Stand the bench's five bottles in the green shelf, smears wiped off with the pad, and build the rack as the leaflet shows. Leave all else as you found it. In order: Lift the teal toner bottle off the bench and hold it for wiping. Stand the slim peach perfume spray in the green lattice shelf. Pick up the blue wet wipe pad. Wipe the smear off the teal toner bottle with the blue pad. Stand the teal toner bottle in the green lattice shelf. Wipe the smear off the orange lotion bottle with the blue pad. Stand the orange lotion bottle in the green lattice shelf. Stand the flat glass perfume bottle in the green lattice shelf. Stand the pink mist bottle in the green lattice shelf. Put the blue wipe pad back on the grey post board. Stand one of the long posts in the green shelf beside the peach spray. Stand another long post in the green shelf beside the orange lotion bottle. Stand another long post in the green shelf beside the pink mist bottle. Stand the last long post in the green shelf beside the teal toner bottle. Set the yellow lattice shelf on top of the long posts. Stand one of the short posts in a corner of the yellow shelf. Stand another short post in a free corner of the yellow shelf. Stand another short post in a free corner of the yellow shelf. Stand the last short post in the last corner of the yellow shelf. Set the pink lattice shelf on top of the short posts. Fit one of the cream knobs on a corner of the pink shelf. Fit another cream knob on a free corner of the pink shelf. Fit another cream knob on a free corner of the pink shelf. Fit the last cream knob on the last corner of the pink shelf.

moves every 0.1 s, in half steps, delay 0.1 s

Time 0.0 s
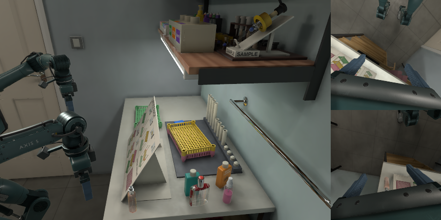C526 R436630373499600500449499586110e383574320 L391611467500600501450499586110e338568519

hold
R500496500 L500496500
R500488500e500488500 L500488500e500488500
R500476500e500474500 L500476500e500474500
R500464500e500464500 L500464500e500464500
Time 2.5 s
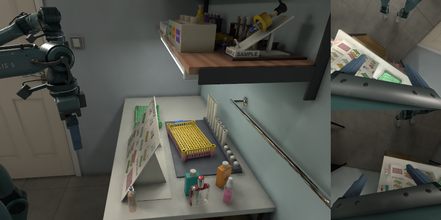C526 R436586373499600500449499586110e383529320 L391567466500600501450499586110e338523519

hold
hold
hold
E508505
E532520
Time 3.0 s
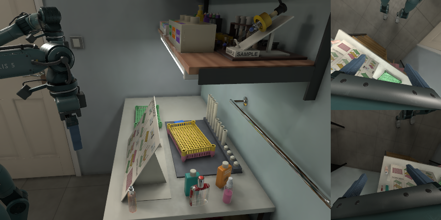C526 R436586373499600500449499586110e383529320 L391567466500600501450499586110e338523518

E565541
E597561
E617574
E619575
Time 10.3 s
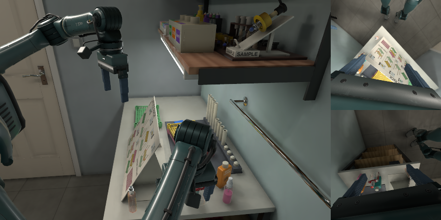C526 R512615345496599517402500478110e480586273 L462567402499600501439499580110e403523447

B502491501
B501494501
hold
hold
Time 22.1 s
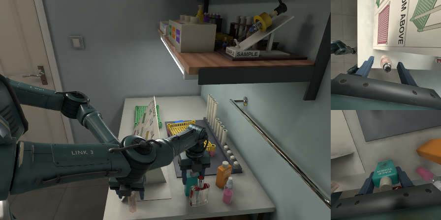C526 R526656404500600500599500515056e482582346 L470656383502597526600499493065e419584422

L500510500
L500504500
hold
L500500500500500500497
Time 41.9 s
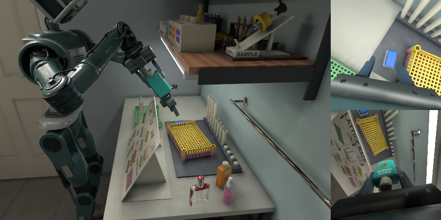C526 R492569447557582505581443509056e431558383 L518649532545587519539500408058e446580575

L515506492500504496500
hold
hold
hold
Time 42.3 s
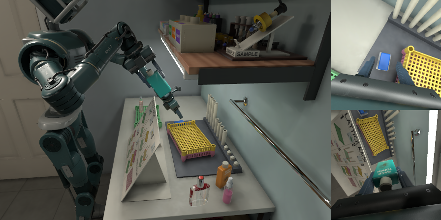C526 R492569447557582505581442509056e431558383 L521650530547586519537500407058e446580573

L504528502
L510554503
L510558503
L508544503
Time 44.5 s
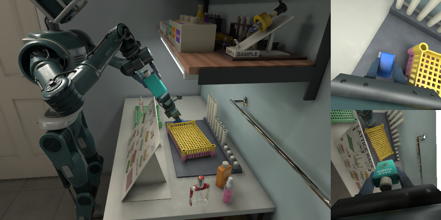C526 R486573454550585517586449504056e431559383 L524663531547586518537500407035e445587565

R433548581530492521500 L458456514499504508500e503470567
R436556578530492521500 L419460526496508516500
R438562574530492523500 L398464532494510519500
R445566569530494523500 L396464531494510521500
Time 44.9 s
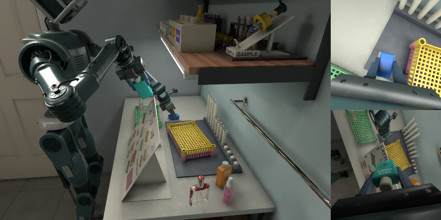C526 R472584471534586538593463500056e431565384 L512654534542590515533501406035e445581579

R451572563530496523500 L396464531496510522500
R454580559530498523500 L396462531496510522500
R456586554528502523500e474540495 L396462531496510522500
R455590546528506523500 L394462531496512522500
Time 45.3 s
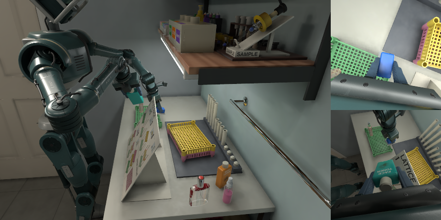C526 R460602486517579559598483495056e427576384 L487645542527596508524501403035e437575602

R450592531526512523500 L394462529496512522500e461470564
R450586519522516522500 L396462531496510522500
R467552507513510513500 L396462531496510522500
R488518501 L396462531494510521500
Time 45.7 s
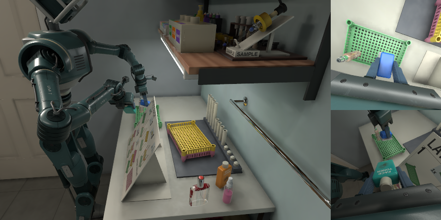C526 R451618491511570570599499485056e418582382 L465636548513599503516501401035e427570615

L396462531496510522500
L403462524494510519500
L443466490485508505500
L487472454475504491500e487492511
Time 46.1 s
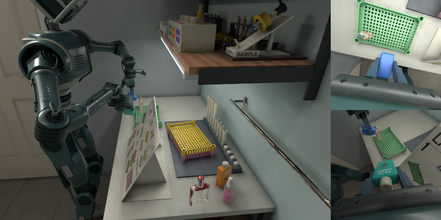C526 R451619491511571570599500485056e418582382 L447629553503600499510498401035e419567623

L511474437469502485500
L515474435470502483500
L513472435470502481500
L513472433470502481500
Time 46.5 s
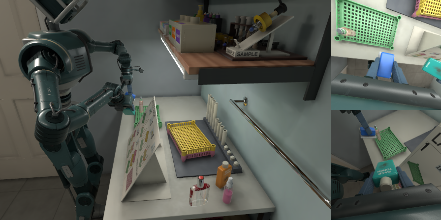C526 R451619491511571570599499485056e418582382 L449623540514596477507476403035e417566624

L513472433470502483500
L515470435470502483500
L513470437470502481500
L511470437470500481500e505516492
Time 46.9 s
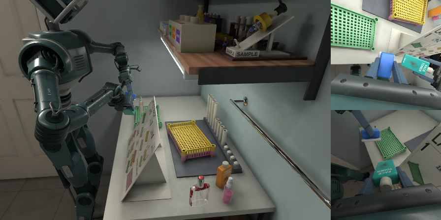C526 R451619491511571570599499485056e418582382 L452616524527585454500453412035e418571622

L511470435470500483500
L513468435470502483500
L513468437470502481500
L510470443472502483500
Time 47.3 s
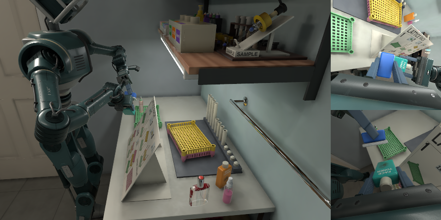C526 R451619491511571570599499485056e418582382 L455610510537568437492435425035e420576619

L506482464481502490500
L503492488492500495500
hold
hold
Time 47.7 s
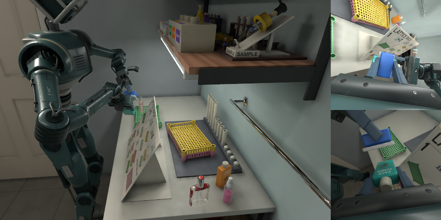C526 R451619491511571570599499485056e418582382 L455607506540561431488429431035e420580618

hold
hold
L496520481
L492540465e515534469
L492542461
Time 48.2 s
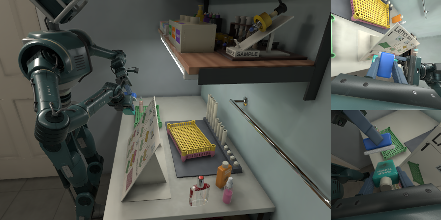C526 R451619491511571570599499485056e418582382 L455610503539561431488429431035e420581616

L495532469
L494522477
L496516483
L499510490
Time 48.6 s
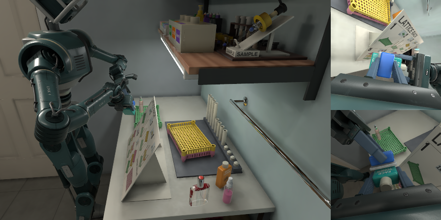C526 R451619490511571570599500485056e418582382 L454616497540561431488429431035e423589609

R500496502502500500500
hold
L498502498
R499496506
L498504498
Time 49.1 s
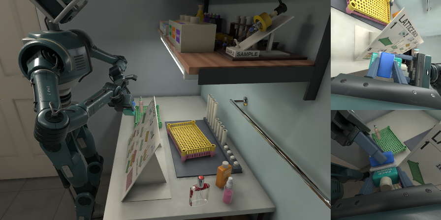C526 R451619490511571569599500485056e418582381 L454617497540560431488429431035e423589609

L498502496
L497496488
R500494504 L496488481
L494484477
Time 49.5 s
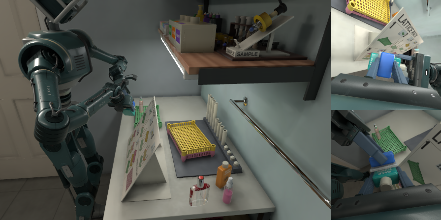C526 R451619490511571569599500485056e418582381 L453615495540561431488429431035e424590608

L494486481
L497500494
L501516510
L502530522
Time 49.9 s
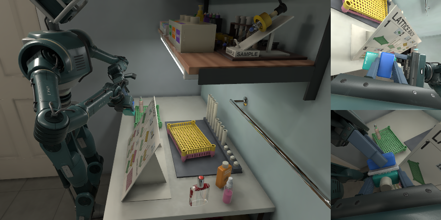C526 R451619490511571570599500485056e418582381 L453614494540560431488429431035e425590606

L503534526e479494526
L503532526
L502526520
L500510504
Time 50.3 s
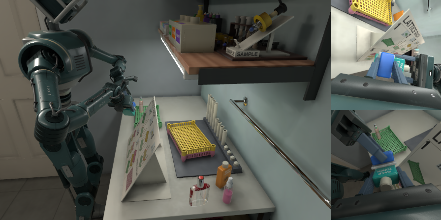C526 R451619490511571569599500485056e418582382 L454620499540560431488428431035e420589612

L497492488
L495478473
L493474467
L493476469
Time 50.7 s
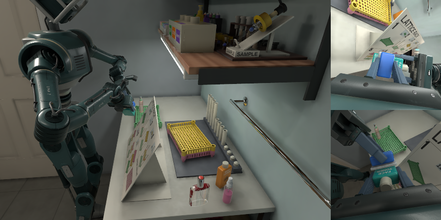C526 R451619490511571569599500485056e418582381 L454617497540561431488429431035e422590610

L495480475
L497498492
L499516508
L502528522e484496522
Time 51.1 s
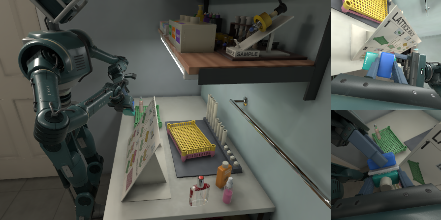C526 R451619490511571570599500485056e418582381 L453615494540560431488429431035e424590607

L503534526e479494524
L503532526e480496522
L501524524
L504494523
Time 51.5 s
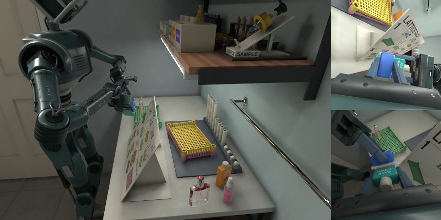C526 R451619490511571569599500485056e418582382 L454619499540560431488429431035e421589611

L503462524
L505440527
L503436526e503446524
L502458516e503464514
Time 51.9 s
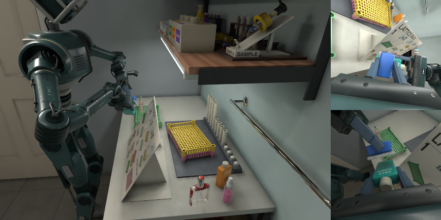C526 R451619491511570570599500485056e418582382 L455611504540561431488429430035e420584616

L502484504
hold
L500500500
L497506506502500500500
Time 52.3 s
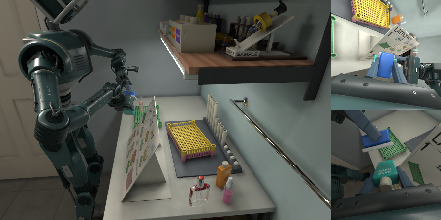C526 R451619491511571570599500485056e418582382 L455608506539561431488429430035e420579618

L485530525513500507500
L473556547523498514500
L466570559528498517500
R504496504500498500500 L465572563530498519500e482488518
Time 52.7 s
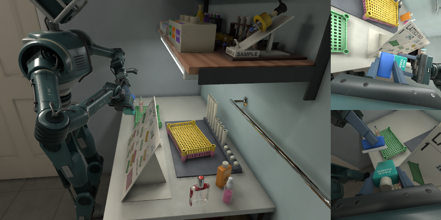C526 R451619491511571570599500485056e418582382 L450617514535573441494439421035e416578621

R522474518495490508500 L463572563532498519500e489486513
R542448537490480517500 L465570561530498519500
R551436552486474521500 L465570563530500519500
R544438561484472518500 L465570563530500519500
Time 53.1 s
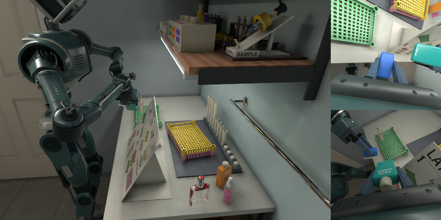C526 R457612496498574567600507495056e427584388 L444631526525587457502455411035e414577623

R535450570482472514500 L463568563530498517500
R528466581481474510500 L463566563530498517500
R519490590475480505500 L465566565530498519500e498506500
R510512596472484503500 L463566563530498519500e502506496
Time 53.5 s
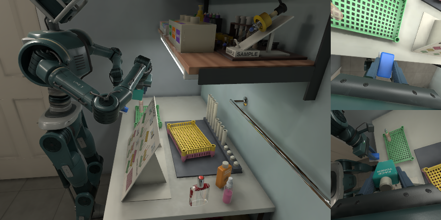C526 R464603514477584550597518514056e454581419 L435647541511597481508480402035e411579624

R504530595468488501500 L463566563530498519500
R503540591468490501500 L466560559528498517500
R503546585468488499500 L478536536517500510500
R504552579468486497500 L493512511
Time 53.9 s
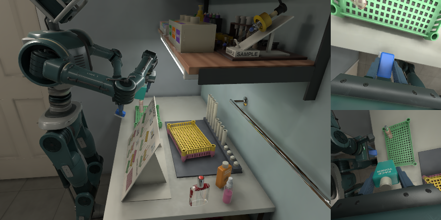C526 R465610531473592529596523517056e460577441 L429659552501600499510499401035e411581623

R513566566473484491500
R525580553477484486500 L500498498500500500500
R539592534482488478500e480500576 L500498498
R544596519489490473500e481510550
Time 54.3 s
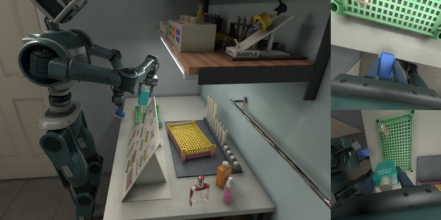C526 R470627545480598505595518524056e457574471 L428659552500600500509500400035e411581622

R546588507493494473500e483518530
R540574500495496475500
R530556499498496480500
R518534500499496486500
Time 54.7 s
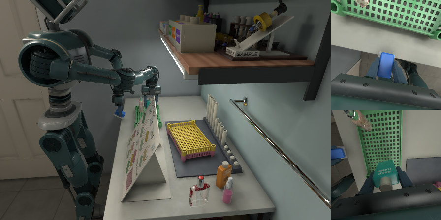C526 R478643547498600500596502528056e454577476 L428659552500600500509500400035e411581622

R508516499 L500500500
hold
R500500500
hold
R500500500
R500504500
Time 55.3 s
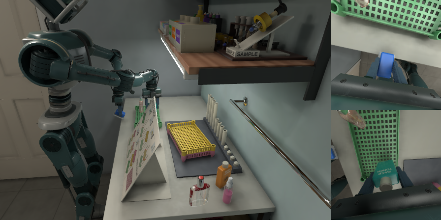C526 R479645547500600500596500528056e454578476 L428659552500600500509500400035e411581623

R500508500
R500512500
R500512500
R500510500
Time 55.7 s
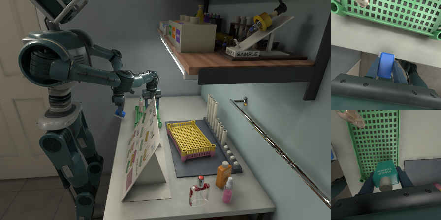C526 R479648547500600500596500528056e453579477 L428659552500600500509500400035e411581623

R498510500
R498510500
R500510500
R500510500
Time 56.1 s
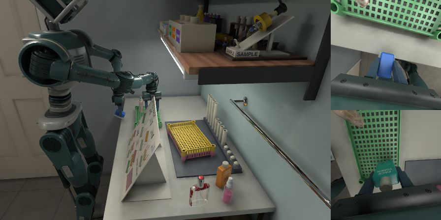C526 R479650547500600500596500528056e453580477 L428659552500600500509500400035e411581623

R500512500
R500510500
R500510500
R500498500
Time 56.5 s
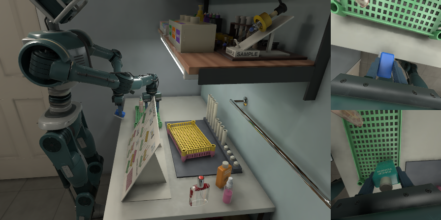C526 R479652547500600500596500528056e452581478 L428659552500600500509500400035e411581623

hold
hold
hold
hold
R500500500
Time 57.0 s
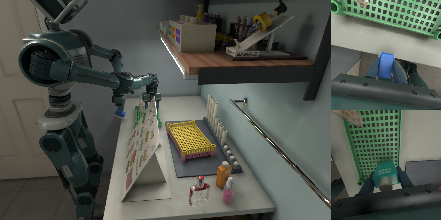C526 R479652546500600500596500528056e452581478 L428659552500600500509500400035e411581623

R500500500500500500518
R500500500502500500500
R498500500
hold
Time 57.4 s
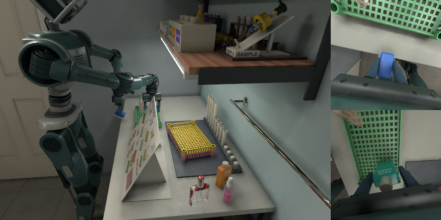C526 R479652546500600501596499528074e452581477 L428659552500600500509500400035e411581623

hold
R500486498
R500468498
R502446500
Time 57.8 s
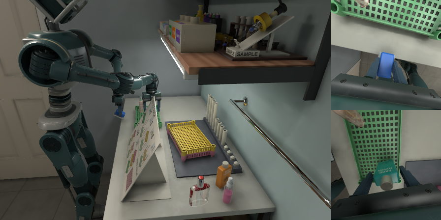C526 R479648546500600501596499528074e453580476 L428659552500600500509500400035e411581623

R500430500
R500420502
R500422500
R500452500e511470495
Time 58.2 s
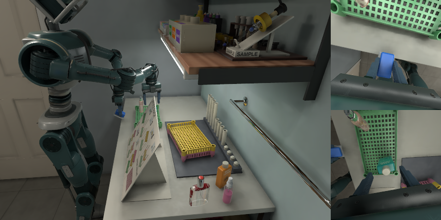C526 R479633546501600501596499528074e456574474 L428659552500600500509500400035e411581623

R500484500e504486498
hold
hold
B500500501
B499497508
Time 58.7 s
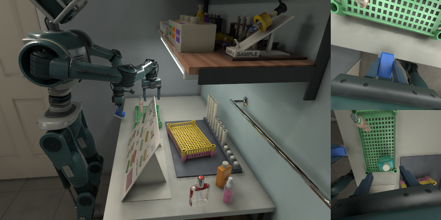C526 R479630546500600501596499528074e457572473 L428659552500600500509500400035e411581623

B498492520
B497486535
B496482549
B495478560
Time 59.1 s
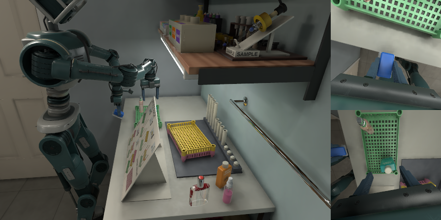C526 R476631549500600501594499534074e458572475 L425659553500600500515500401035e404581622

B495474568
B495472572
B494472573
B494473572
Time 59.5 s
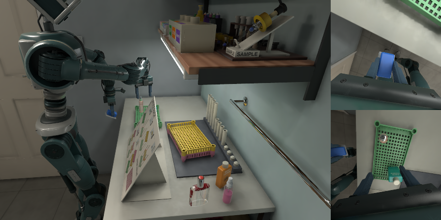C526 R462631559500600501584499554074e461572485 L412659552500600500536500407035e373581613

B495474568
B496477560
B496482549
B497487536
